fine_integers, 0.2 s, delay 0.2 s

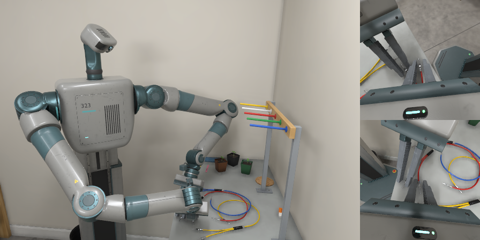R 354 307 821, -53 36 -77, 57 82 0, 20. L 320 267 821, 32 -47 -82, -82 -57 0, 20. Camera 1165 -197 1554, -84 45 -29, 48 88 0
35421,30673,82075,-7339,-23583,-2583,1965,31960,26711,82078,24412,-12858,7637,1998

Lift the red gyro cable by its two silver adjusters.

35406,30640,81321,-7320,-23578,-2581,1965,31936,26715,81313,24417,-12865,7644,1998
